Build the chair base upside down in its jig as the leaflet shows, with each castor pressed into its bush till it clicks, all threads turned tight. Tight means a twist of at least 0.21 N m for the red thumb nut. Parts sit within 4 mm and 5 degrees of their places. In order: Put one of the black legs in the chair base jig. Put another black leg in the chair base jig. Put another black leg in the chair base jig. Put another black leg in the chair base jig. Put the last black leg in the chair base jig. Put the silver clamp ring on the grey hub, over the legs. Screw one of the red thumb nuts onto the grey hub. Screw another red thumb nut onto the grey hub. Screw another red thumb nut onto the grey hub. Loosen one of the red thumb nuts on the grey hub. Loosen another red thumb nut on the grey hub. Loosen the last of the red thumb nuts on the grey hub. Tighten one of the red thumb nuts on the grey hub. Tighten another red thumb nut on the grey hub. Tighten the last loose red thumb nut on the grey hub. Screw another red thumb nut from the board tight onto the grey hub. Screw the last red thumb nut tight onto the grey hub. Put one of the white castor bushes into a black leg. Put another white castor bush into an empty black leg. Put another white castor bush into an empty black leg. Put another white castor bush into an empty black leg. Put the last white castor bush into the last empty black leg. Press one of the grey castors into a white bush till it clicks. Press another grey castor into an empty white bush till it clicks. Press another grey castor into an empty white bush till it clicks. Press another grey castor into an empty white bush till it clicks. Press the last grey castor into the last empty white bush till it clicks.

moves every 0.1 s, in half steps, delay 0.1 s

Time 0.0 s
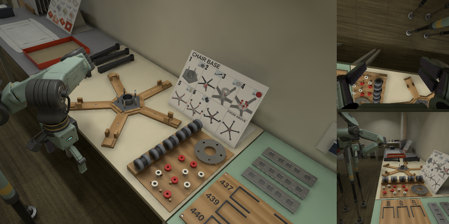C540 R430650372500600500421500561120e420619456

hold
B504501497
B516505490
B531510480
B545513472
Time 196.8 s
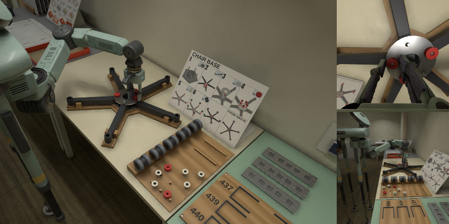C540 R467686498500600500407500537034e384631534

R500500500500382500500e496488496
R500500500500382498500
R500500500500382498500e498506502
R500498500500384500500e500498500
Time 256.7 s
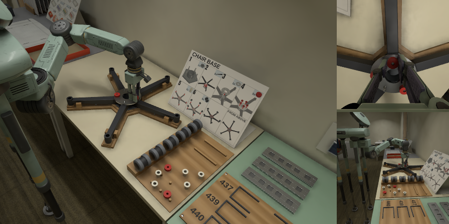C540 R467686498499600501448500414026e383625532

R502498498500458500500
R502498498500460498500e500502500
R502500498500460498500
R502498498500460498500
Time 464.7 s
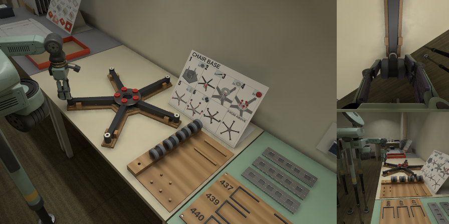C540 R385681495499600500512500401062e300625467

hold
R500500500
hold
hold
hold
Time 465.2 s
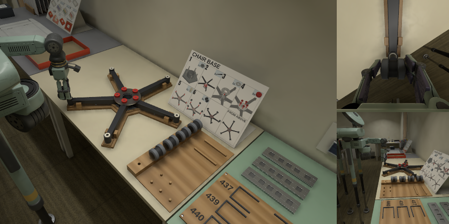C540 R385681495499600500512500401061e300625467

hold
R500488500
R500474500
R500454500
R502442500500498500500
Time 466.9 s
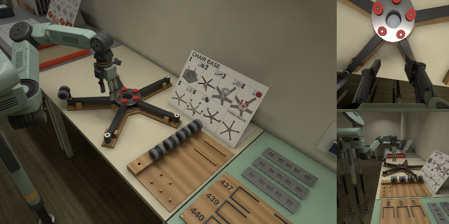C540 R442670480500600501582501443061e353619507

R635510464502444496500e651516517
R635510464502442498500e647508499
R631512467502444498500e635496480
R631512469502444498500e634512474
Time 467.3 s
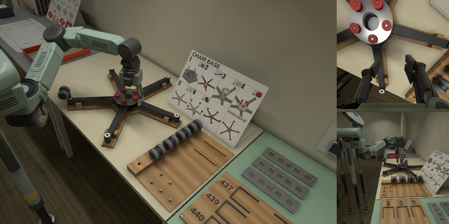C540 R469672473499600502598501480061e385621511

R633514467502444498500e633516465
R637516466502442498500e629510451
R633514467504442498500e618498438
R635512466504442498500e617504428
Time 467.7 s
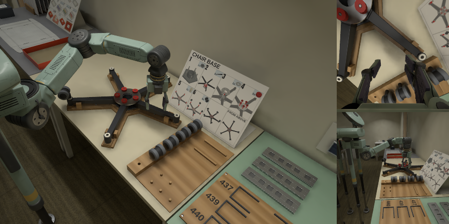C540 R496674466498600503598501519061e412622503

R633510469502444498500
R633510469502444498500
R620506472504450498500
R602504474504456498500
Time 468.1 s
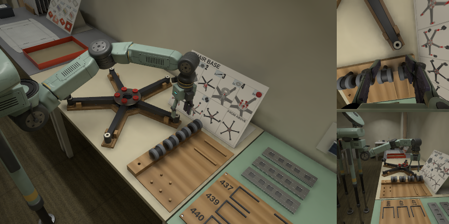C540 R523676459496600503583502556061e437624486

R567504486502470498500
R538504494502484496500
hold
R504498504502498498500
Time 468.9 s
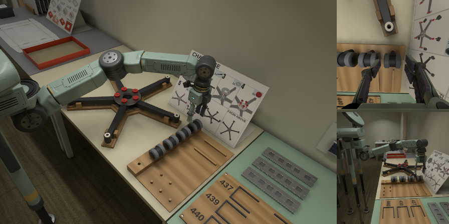C540 R535677456497600503571500570061e450628471

hold
R500506500500502500500
R500514500500504500500
R500530500
R500544500
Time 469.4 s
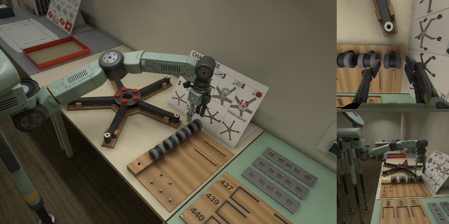C540 R535678456497600503572500569061e449628471

R500552500
R498552500
R500538500
R500522500
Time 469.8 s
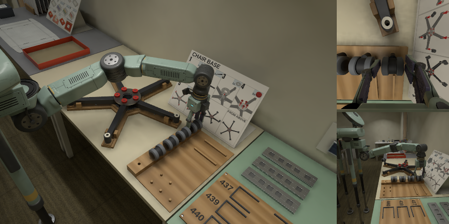C540 R535687456497600503572500569061e449632474

hold
hold
R500500500500500500460
R500500500500500500460
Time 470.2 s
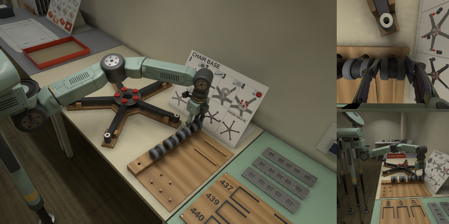C540 R535690456497600503572500569061e449633474

R500500500500500500460
R500500500500500500460
R500500500500500500490
R500500500500500500490
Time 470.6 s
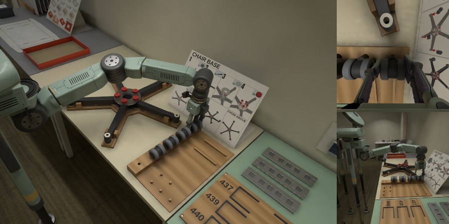C540 R535690456497600503572500569053e449633474

R500500500500500500490
hold
hold
hold
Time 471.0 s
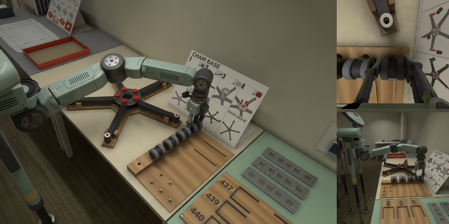C540 R535690456497600503572500569052e449633474

R500490500
R500476500
R500446500
R496424498
R479420494500506498500
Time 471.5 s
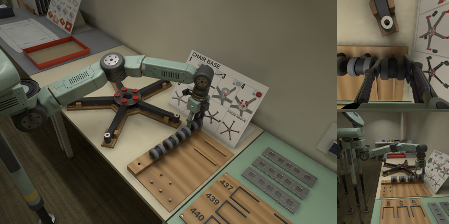C540 R535685456497600503572500569052e449631473

R460434488500512498500
R429460482500522500500e443458551
R401482475498530502500e427460567
R378496470498534502500
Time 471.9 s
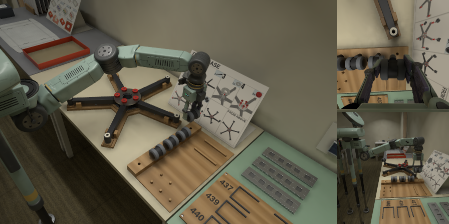C540 R528672453499600504578499563052e443623478

R374500468496536502500e417482570
R371502467496538502500e428510571
R373500466496538502500e433520564
R373500466496536502500e434512552
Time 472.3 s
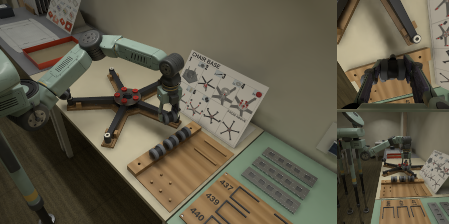C540 R502671447500600504591499541052e426618493

R369500467496538502500e431504544
R369500467498538502500e436506538
R371500467498538502500
R373502466496536504500
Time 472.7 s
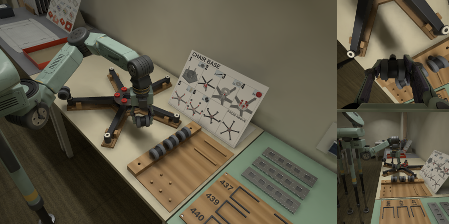C540 R476671440501600502599498516052e412620502

R373500466496538504500
R384500469496534502500e456518523
R402500475498528502500e470518518
R436502483498518504500
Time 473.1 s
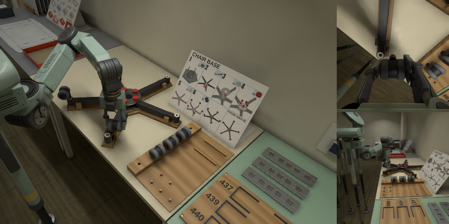C540 R451671434502600501600499490052e400622508

R467500492498510504500
R487500495
hold
hold
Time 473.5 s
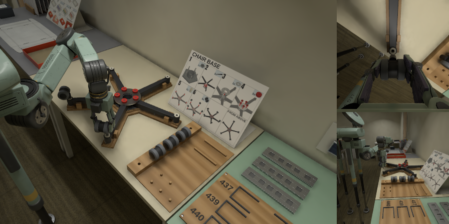C540 R442671431500600500598500482052e398624509

hold
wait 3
R501500508
R504504514498502500500
R503514512
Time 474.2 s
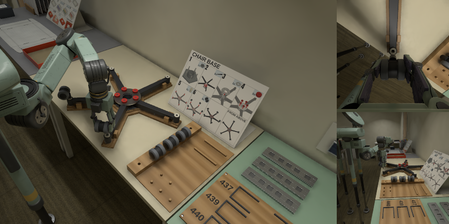C540 R442671432500600500598500482052e398624509

R503524506
R500530502
R500530500
R500522500
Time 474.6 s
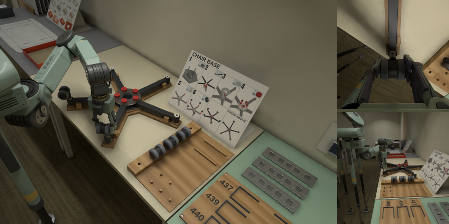C540 R443676433499600499598500481052e397627511

R500514500
hold
hold
hold
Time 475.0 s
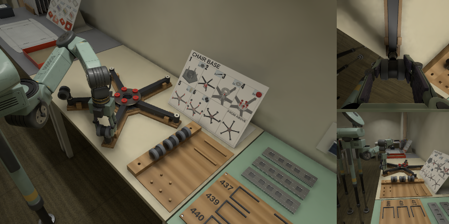C540 R443679433500600499598500481052e397628511

R500504500
R500510500
R500516500
R500520500
R500524500e504516504
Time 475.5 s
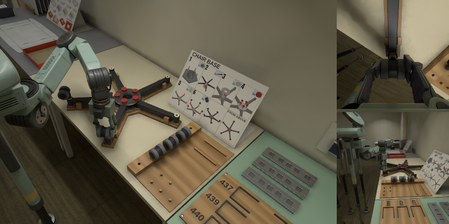C540 R443681434500600499598500481052e397629511

R500528500
R500532500
R500536500
hold
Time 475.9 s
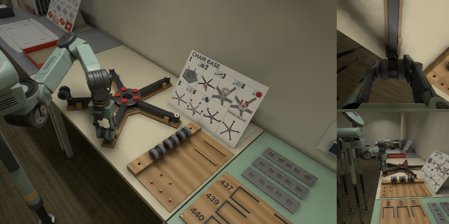C540 R442682433500600500598500481052e397629511

hold
R500528500
R500522500
R500512500
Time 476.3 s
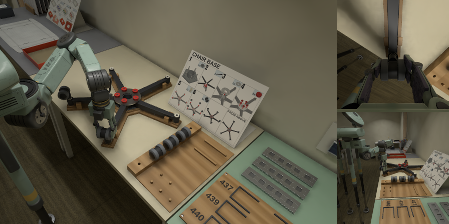C540 R442682433500600499598500481052e397630512

R500502500
R500496500
R502492500
R502490500
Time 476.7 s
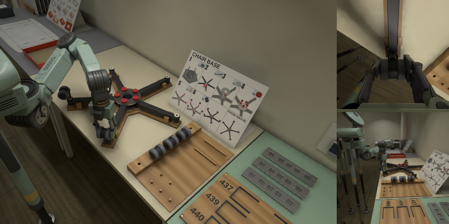C540 R442682433500600499598500481052e397630512

hold
R500492500
hold
R500494500500500502510
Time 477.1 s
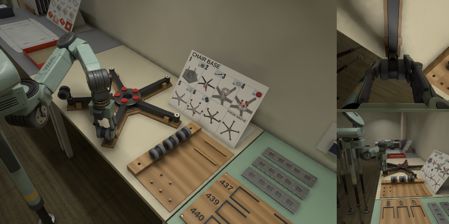C540 R442682433500600499598500481052e397629512

R500494500500500502509
hold
hold
hold
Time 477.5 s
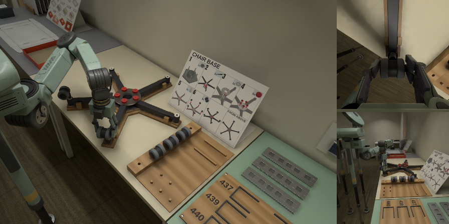C540 R443681433499600499598501481061e397629511

hold
R500492500
R500478500
R500454500
R500438500e499478492
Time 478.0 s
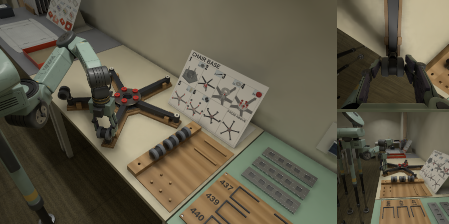C540 R442678433499600499598501481061e397628511

R500444500e499482494
R500468500e500488496
R500484500e502494498
hold
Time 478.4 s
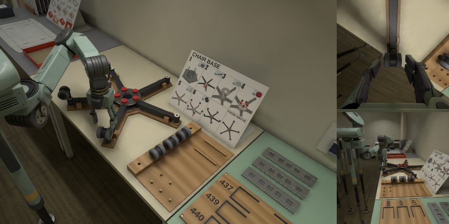C540 R442669433499600499598500481061e396624510

hold
hold
B505500500
B517500500
B530500500
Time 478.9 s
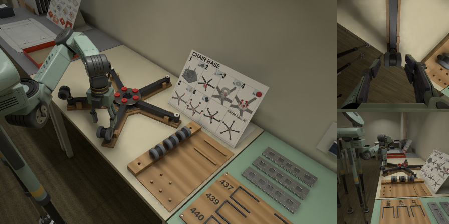C540 R443668434499600499598501481061e397624510

R502504502500500500500 B536500499
B531500499
B516500500
hold
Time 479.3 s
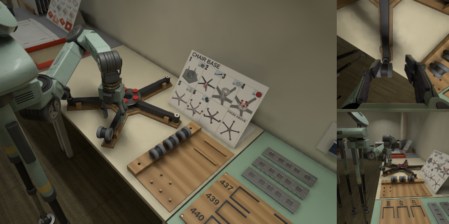C540 R452668442499600499598501481061e406624519

hold
hold
hold
hold
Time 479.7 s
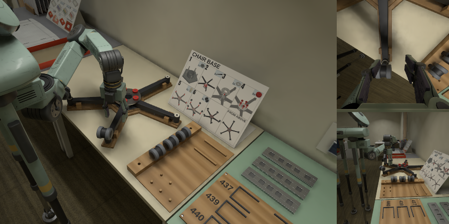C540 R452668443499600499598500481061e407624519

hold
R504500500500504500497
R512500501500512500500
R532500500500530500500
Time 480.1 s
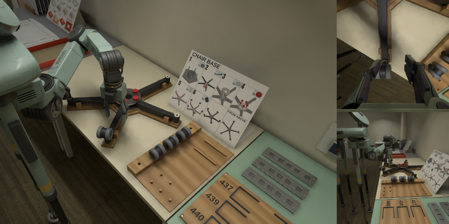C540 R453668443499600499598500479058e407624519

R554500500500548500500
R578502499498570500500e560516483
R592502497498584500500e566514478
R600502498500594500500e565500470
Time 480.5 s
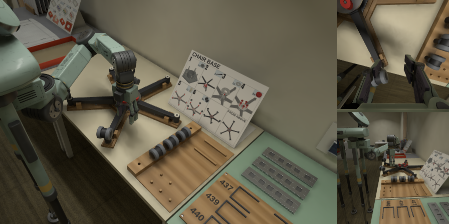C540 R466668443498600499582501443058e416628518

R605506500500596500500e567504468
R607512500500598498500e562498465
R607516500498596498500e562504463
R609520500500600498500e564506458
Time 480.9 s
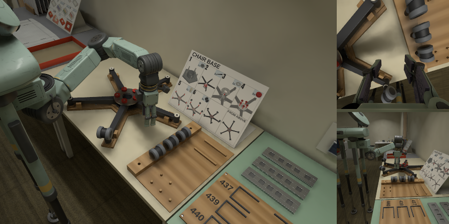C540 R484670443496600499536500407058e430629511

R605522500500596500500e559504457
R607522500500598498500e561510453
R600518498500592498500
R586516498500580498500e549514456
